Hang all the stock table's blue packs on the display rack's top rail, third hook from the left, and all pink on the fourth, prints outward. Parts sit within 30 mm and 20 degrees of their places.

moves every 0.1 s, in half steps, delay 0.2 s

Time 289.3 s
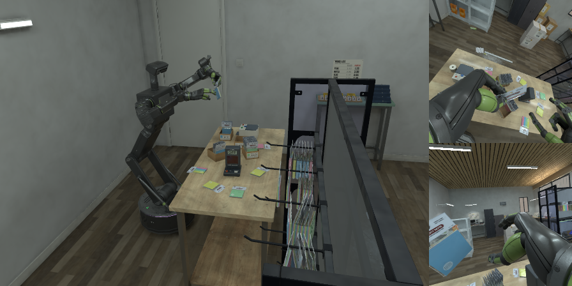C524 R485657814588541525547438437067t515506625i523587626m506589626r490540566l479539559e374677771 L490644859490561422405470489000t515462624i524450626m507449624r490457556l478458551e465645962

Rt500510500i500488500m500488500 L432468580520532491500
Rt500509500i500488500m500487500 L431470581519532489500
R498498501t500509500m500488500 L431474581518532490500
Rt500509500i500494500m500494500 L430478579517534490500
Rt500504500i500496500m500496500 L432482578517534490500e480496539
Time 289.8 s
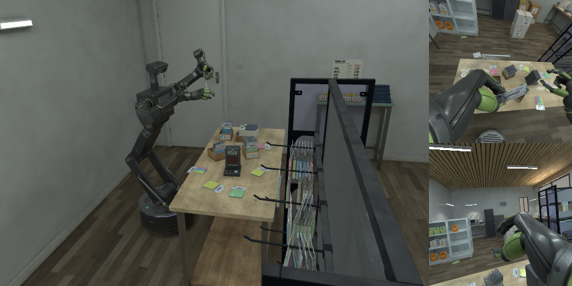C524 R485657814588541525547438437031t515523625i523569626m506570626r490540566l479539559e374677771 L472636881477575438403479511000t515461624i524449626m506449624r490457556l478458551e461644974

Rt500501499m500498499 L436486574517532488500
Rt500505499i500496499m500496499r500500499l500500499 L441490565515530489500
Rt500501500i501500500m500499500r500500501l500500501 L455492551512524493500
R500500500i500501500 L466494537508518494500
R503508497502502504500r500500501l500500501 L482496519
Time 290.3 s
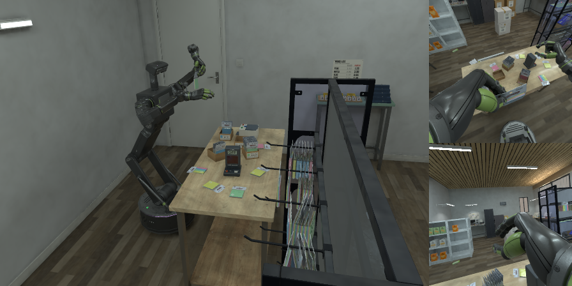C524 R485657814588541525547438437017t515530624i523562625m506563625r490540565l479539559e374677771 L455634901470586458408486535000t515461624i524449626m506449624r490457556l478458551e456644983

R504518494504506509500m500501500
R509530490506508515500 L498498501
R511540486508510518500
R512548484508512523500
R511554484509512525500
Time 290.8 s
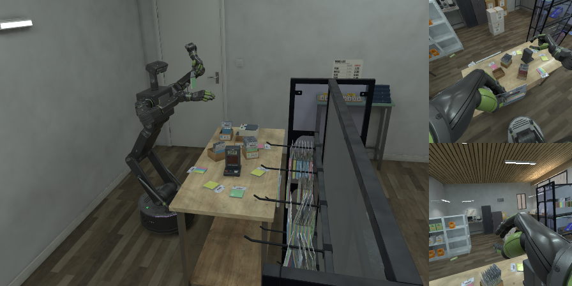C524 R487662812585547523548444432019t515530625i523564626m506564625r490540566l478539560e377677772 L452633905470587462409486540000t515461624i524449626m506449624r490457556l478458551e456644984

R509556485509512526500
R505558487508512527500e516494506
R502558490508512527500e516492506
R500556491508512527500
R497556493506512528500
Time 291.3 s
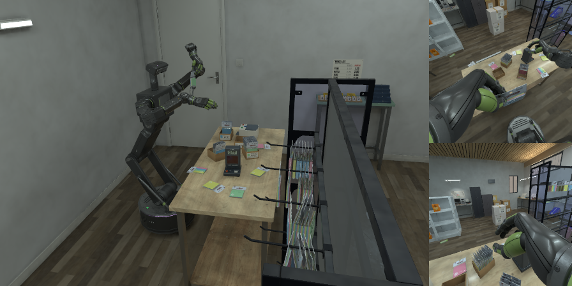C524 R489679807574565518552462423019t515530625i523564626m506564625r490540566l478539560e381677774 L453633905470587462409486540000t515461624i524449626m506449624r490457556l478458551e456644984

R493556494504510529500
R490554498504508529500
R486554498506510528500
R484552498506510528500e517498508 Lt501490497
R481552502504508529500e517498508
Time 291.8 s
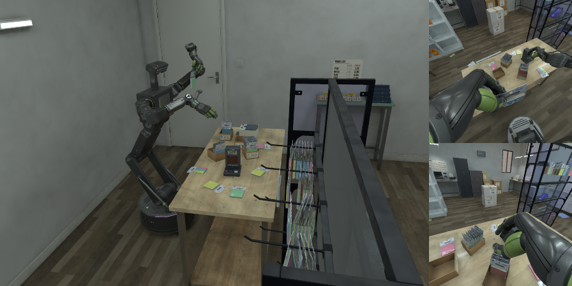C524 R488695806556581516551480416019t515530625i523564626m506564625r490540566l478539560e386678776 L453633905470587462409486540000t515461624i524449626m506449624r490457556l478458551e456644984

R479548503504506529500e520498511
R479546503504506529500e520500511
R486548498503506523500e514506507
R493550494502504514500
R500550489
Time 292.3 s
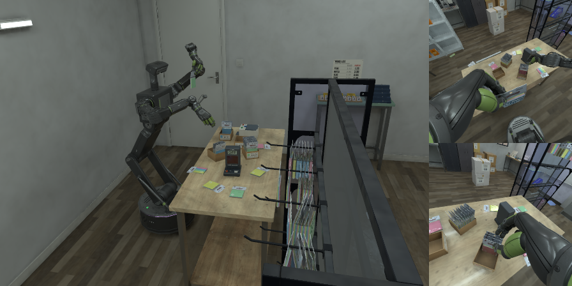C524 R482710806534593516548497413019t515530625i523564626m506564625r490540566l478539560e390678778 L453633905470587462409486540000t515461624i524449626m506449624r490457556l478458551e456644984

R502550486
R504546483
R505540487500500500500
R504530489
R501520493
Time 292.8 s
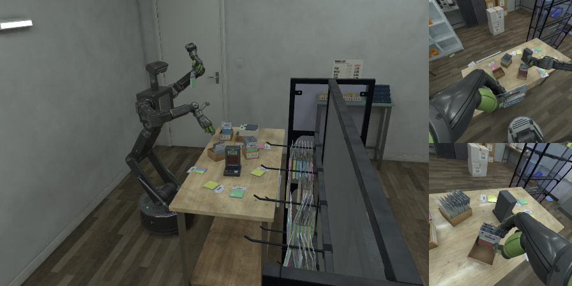C524 R483724802530594516547500412019t515530625i523564626m506564625r490540566l478539560e390684777 L452633905470587462409486540000t515461624i524449626m506449624r490457556l478458551e456644984

R500510496
hold
hold
hold
hold
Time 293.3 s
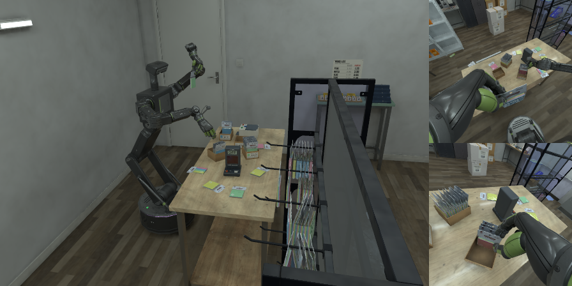C524 R484728801530594516547500412019t515530625i523564626m506564625r490540566l478539560e389685777 L452633905470587462409486540000t515461624i524449626m506449624r490457556l478458551e456644984

hold
R497498499 L495498498
L494498496
hold
R497498499
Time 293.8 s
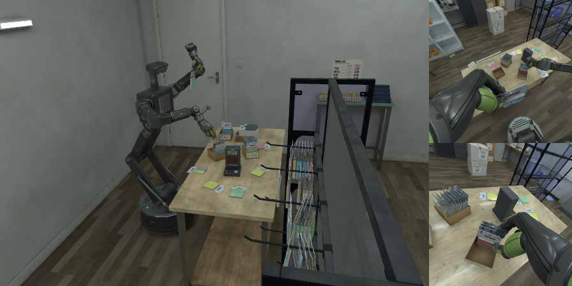C524 R484728801530594516547500412019t515530625i523564626m506564625r490540566l478539560e389685777 L452633904470587462409486540000t515461624i524449626m506449624r490457556l478458551e456644984

hold
hold
R503506492500498500500
R507520482498496501500
R506530480498496501500
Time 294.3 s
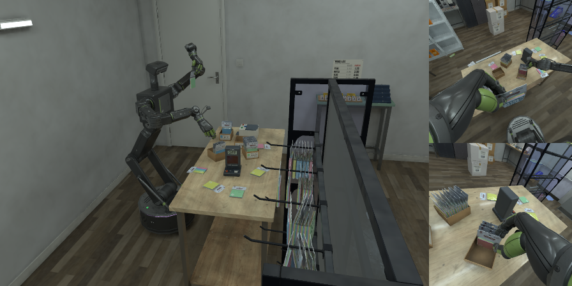C524 R484728801530594517548500412019t515530625i523564626m506564625r490540566l478539560e389686777 L452633904470587462409486540000t515461624i524449626m506449624r490457556l478458551e456644984

R504534485e495510498
R504532489
R504532489
R503530492
R501522493
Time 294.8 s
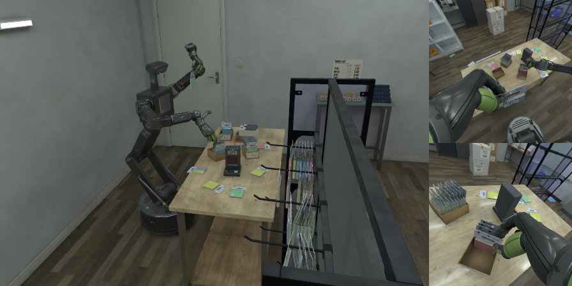C524 R486737796529594517549500413019t515530625i523564626m506564625r490540566l478539560e389689777 L452633904470587462409486540000t515461624i524449626m506449624r490457556l478458551e456644984

R500510496
hold
hold
hold
Rt500502500i500498500m500498500
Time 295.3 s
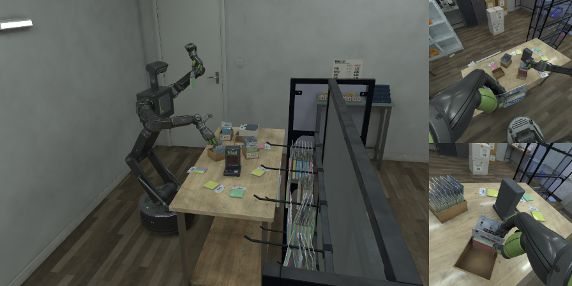C524 R487741795529594516549500413019t515530625i523564626m506564625r490540566l478539560e389691777 L452633904470587462409486540000t515461624i524449626m506449624r490457556l478458551e456644984

R496498502t500506500i500494500m500495500 L498498501
R495498504m500495500
R495498504t500505500i500494500m500495500
R495498504t500505500i500494500m500495500
R495498504t500505500i500494500m500495500
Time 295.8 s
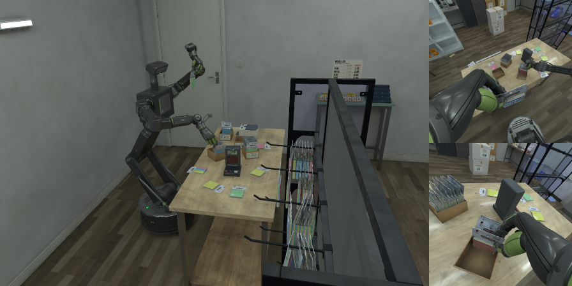C524 R486741795529594516549500413009t515535625i523559626m506559625r490540566l478539560e389691777 L452633904470587462409486540000t515461624i524449626m506449624r490457556l478458551e456644984

R497498503t500505500i500494500m500494500
Rt500505500m500495500
Rt500504498i499497498m500498498r500500499l501500499
R496498502t501509496i499495497m499497497r500500497l501500497
Rt501512495i499495497m499496497
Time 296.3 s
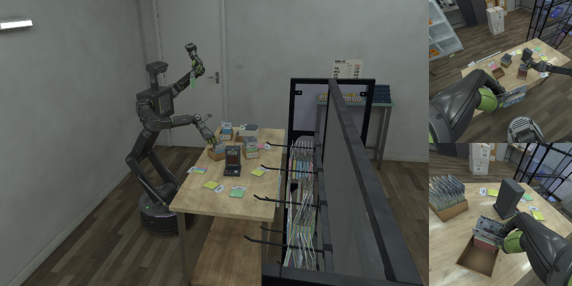C524 R486741796529594516549500413000t515539625i524552626m507553626r490540566l478539560e389691777 L452633904470587462409486540000t515461624i524449626m506449624r490457556l478458551e456644984

Rr500500497l501500497
R498496501r500500497l501500497
R498484501
R498470501r500500497l500500498
R496452502i498494498r500500497l500500498
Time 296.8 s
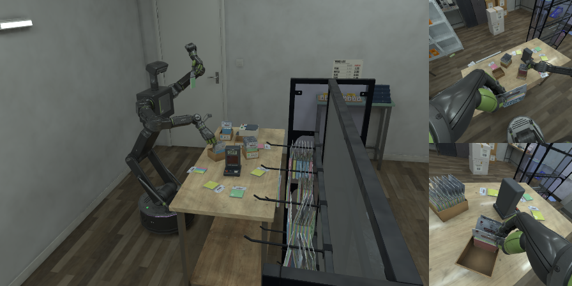C524 R486741796529594516549500413000t515541624i524552625m506553625r490540562l479539556e389691777 L452633904470587462409486540000t515461624i524449626m506449624r490457556l478458551e456644984

R497438503e502472499
R497416503r500501498l500501498e501458497
R497398503e502454499
R493390503e503452503
R492382506502498499500r500501499l500501499
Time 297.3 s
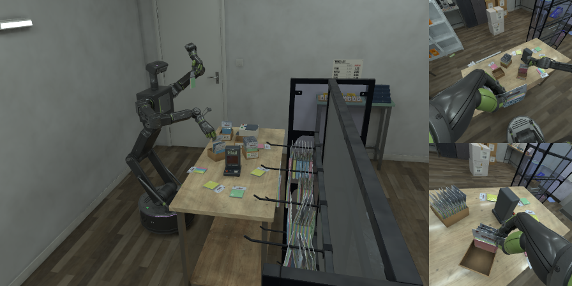C524 R486725797530594516549500413000t515541624i523552625m506553625r490540558l479540553e389682777 L452634904470587462409486540000t515461624i524449626m506449624r490457556l478458551e456644984

R480390515506496499500
R470384522513492499500
R460388528515490500500r499501499l500501499
R455394531513488501500e482456499
R448398536513486499500e480456500
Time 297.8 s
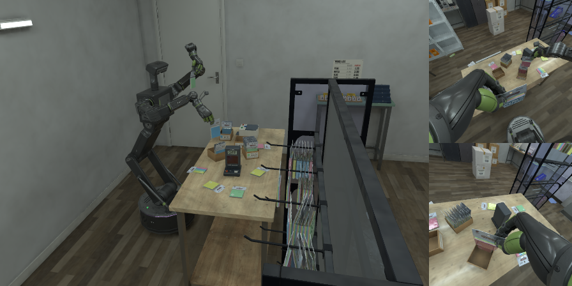C524 R481694801529593524553505415000t515541624i523552625m506553625r490541557l478541552e387670777 L452633904470587462409486540000t515461624i524449626m506449624r490457556l478458551e456644984

R443398540513484499500r500502499e480462500
R440404542511482500500e481466502
R436408543509480500500
R430412544508478499500
R424416546506478499500
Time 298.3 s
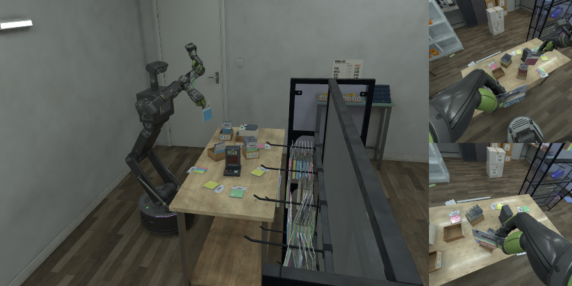C524 R468670810526590536563513423000t515541624i523552625m506553625r490543556l478542551e382662777 L452633904470587462409486540000t515461624i524449626m506449624r490457556l478458551e456644984

R420422546506478499500
R416426548504476498500
R413432545502474499500
R409436547502474499500e462464504
R412446543502476499500e456462504
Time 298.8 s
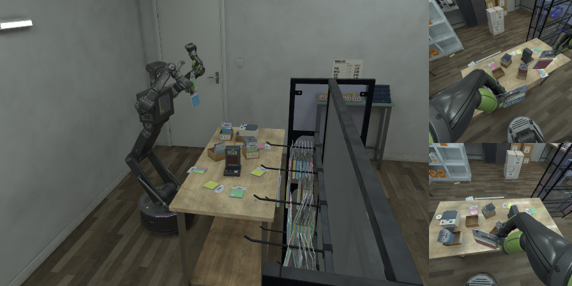C524 R445646824518587546579515441000t515541624i523552625m506553625r490543556l478542551e376652778 L452633904470587462409486540000t515461624i524449626m506449624r490457556l478458551e456644984

R417456539499478498500e467472504
R432466530497482499500e476480504
R451476522498486501500e474482505
R473486512500492500500e482488504
Re494496501
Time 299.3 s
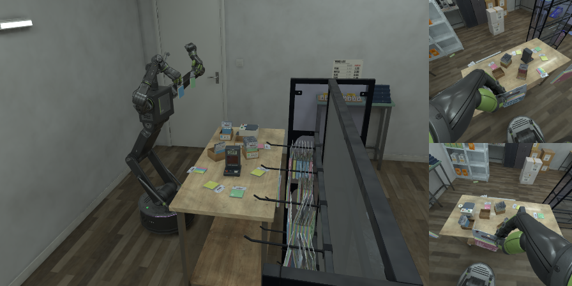C524 R423634834509588547590513457000t515541624i523552625m506553625r490543556l478542551e366645779 L452633904470587462409486540000t515461624i524449626m506449624r490457556l478458551e456644984

R496496502
R498498501
hold
hold
R496498502500498500500
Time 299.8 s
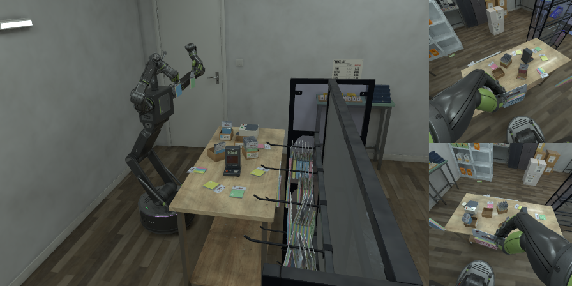C524 R421633835508587548590514460000t515541624i523552625m506553625r490543556l478542551e365644779 L452633904470587462409486540000t515461624i524449626m506449624r490457556l478458551e456644984

hold
Lt500490497i499504499m500505498
hold
hold
B500498500
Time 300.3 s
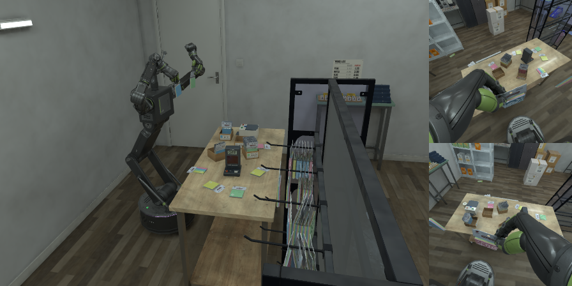C524 R421633835508587548591514460000t515541624i523552625m506553625r490543556l478542551e365644779 L452633904470587462409486540000t515461624i524449626m506449624r490457556l478458551e456644984

B501495500
B503491501
B504487501
B504482501
B505479501
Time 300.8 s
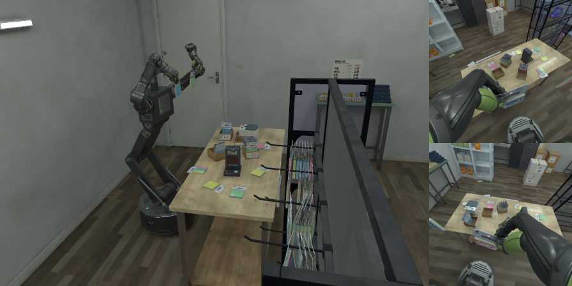C524 R421633833508588548591514460000t515541624i523552625m506553625r490543556l478542551e365644775 L452633902470587461409486540000t515461624i524449626m507450624r490457556l478458551e455644980

B506475501
B507472501
B508468501
B509466502
B510462502
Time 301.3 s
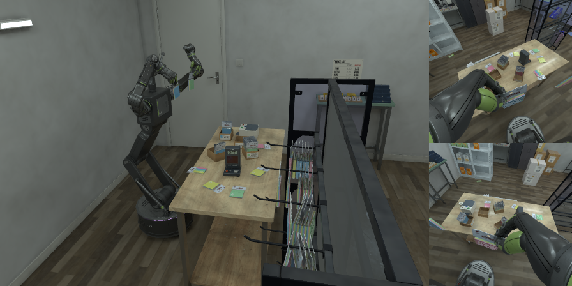C524 R419633820507587548591514461000t515541624i523552625m506553625r490543556l478542551e363644761 L449633889470587461409486540000t515461624i524449626m507450624r490457556l478458551e452644966

B511459502
B511455502
B512452502
B513450502
B513448502
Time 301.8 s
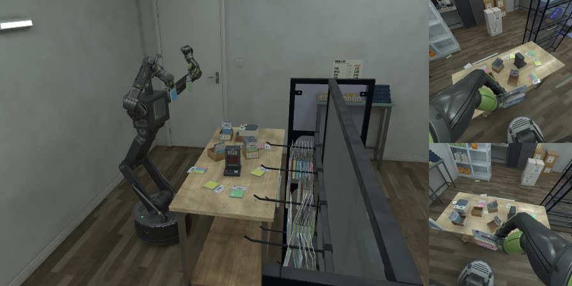C524 R416633798507587548591514461000t515541624i523552625m506553625r490543556l478542551e360644738 L446633867470587461409486539000t515461624i524449626m507450624r490457556l478458551e448644944

B514446503
B515443503
B515440503
B515439503
B516438503
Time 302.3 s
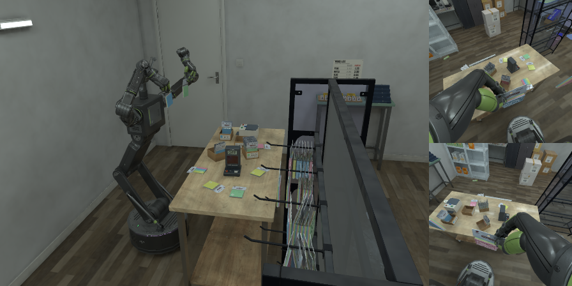C524 R412633768507587548592514462000t515541624i523552625m506553625r490543556l478542551e357644707 L441633838471587461409486538000t515461624i524449626m507450624r490457556l478458551e443644914

B517436503
B517435503
B517433503
B517433503
Lt501489496m499505497 B517432503
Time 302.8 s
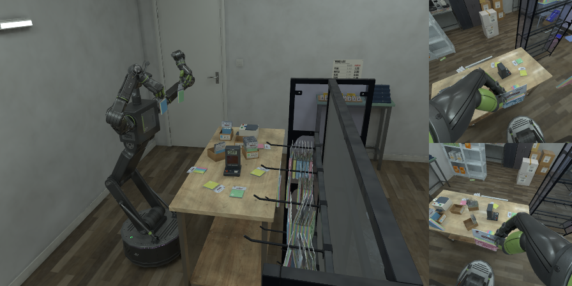C524 R408633737506587548592514463000t515541624i523552625m506553625r490543556l478542551e354644678 L437633807471587461408486537000t515461624i524449626m507450624r490457556l478458551e438644886

B517432503
B517433503
B518433503
B517433503
B517433504
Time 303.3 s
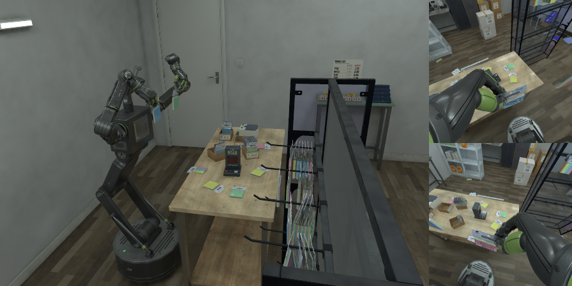C524 R403633696506587548592514465000t515541624i523552625m506553625r490543556l478542551e350644634 L431633766472587460408486536000t515461624i524449626m506450624r490457556l478458551e431644843

B517434504
R496498501 B517435503
B516436503
B516438503
B515440503
